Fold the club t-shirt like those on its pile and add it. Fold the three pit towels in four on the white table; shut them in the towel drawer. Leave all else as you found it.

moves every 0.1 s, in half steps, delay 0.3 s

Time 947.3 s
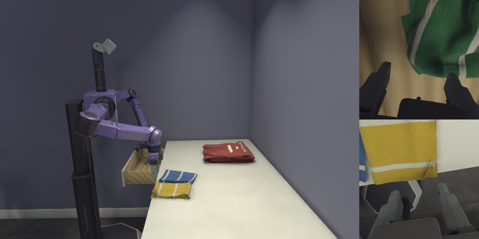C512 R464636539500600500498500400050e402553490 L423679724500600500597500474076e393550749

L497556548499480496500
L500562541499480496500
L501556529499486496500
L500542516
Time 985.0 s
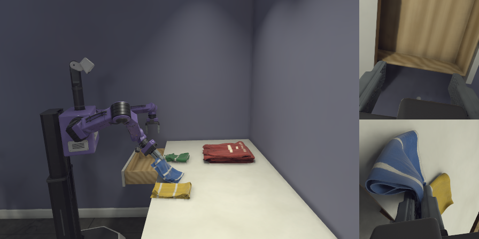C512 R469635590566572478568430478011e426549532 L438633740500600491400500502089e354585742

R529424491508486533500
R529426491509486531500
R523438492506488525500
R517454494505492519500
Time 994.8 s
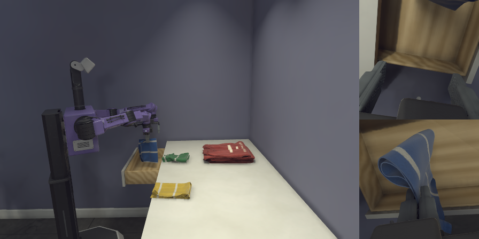C512 R431642706500599514498514401007e415573617 L438633740500600491400500502089e355586737

hold
hold
hold
hold
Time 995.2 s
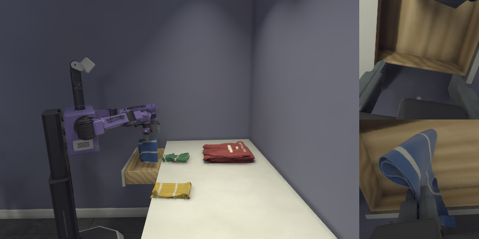C512 R431642706500599514498514401007e415573617 L438633740500600491400500502089e355586737

hold
hold
hold
hold
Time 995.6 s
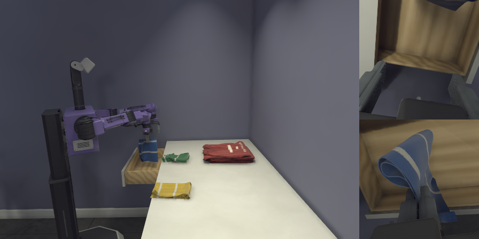C512 R431642706500599514498514401007e415573617 L438634740500600491400500502089e355586737

hold
hold
hold
hold
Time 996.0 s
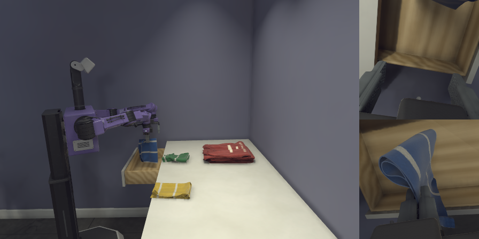C512 R431642706500599514498514401007e415573617 L438633740500600491400500502089e355586737

hold
hold
hold
R500508498
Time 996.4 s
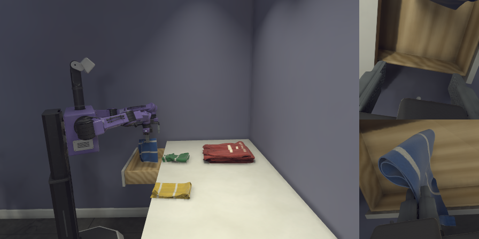C512 R431642706500599514498514401007e415573617 L438633740500600491400500502089e355586737

R499518496
R498532492
R499540488
R500544482
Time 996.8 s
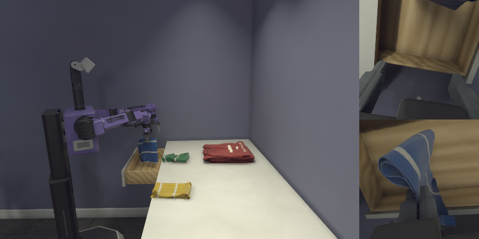C512 R431642706500599514498514401007e415573617 L438633740500600491400500502089e355586737

R500544475
R499542471498500500500
R500540467
R500538465
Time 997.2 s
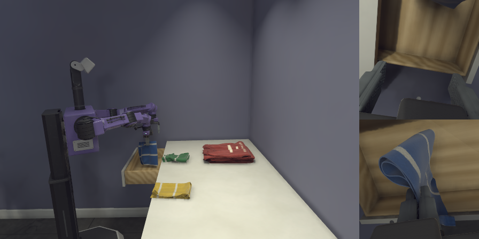C512 R431648705500599514498514401007e416575616 L438634740500600491400500502089e355586737

R500538465498500500500e525504477
R499536463e523504476
R499536463e525504476
R499534463e523504476
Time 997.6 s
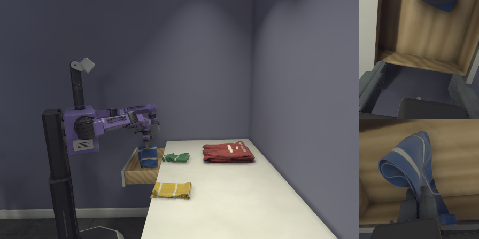C512 R431655700500599513498513401007e420575613 L438633740500600491400500502089e355586737

R499536463498500500500e521506475
R497536462
R499534461
R499534461
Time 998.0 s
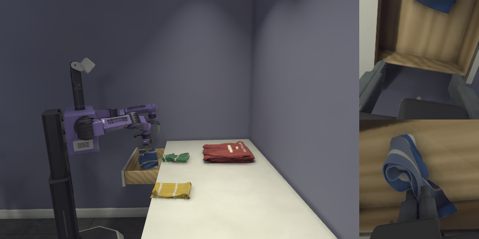C512 R431662694500599512498512401007e424576609 L438633740500600491400500502089e355587737

R499534461
R499534461498500500500
R499534463
R499534463
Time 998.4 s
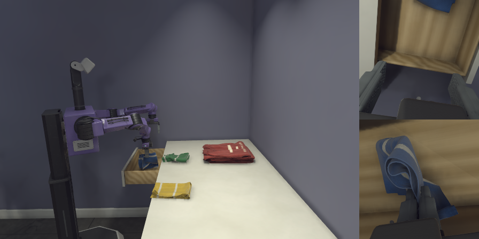C512 R431667688500599511498511401007e428576605 L438634740500600491400500502089e355587737

R499534463
R499534461e515506476
R497534462502500500500e516508474
R499532461
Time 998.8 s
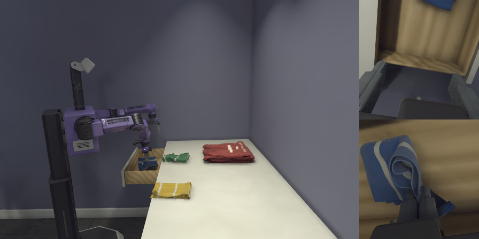C512 R430673681500599511498511401007e430577602 L438633740500600491400500502089e355587737

R499532461
R498526467
R499520478502500500500
R499510486
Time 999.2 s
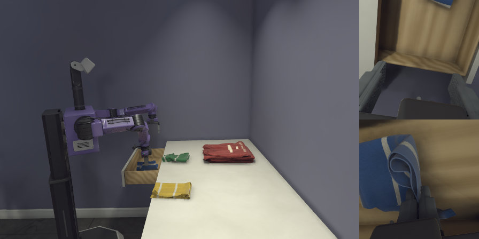C512 R430679675500599511498511401007e432578598 L438633740500600491400500502089e355587737

R501504494
R500500498
hold
hold
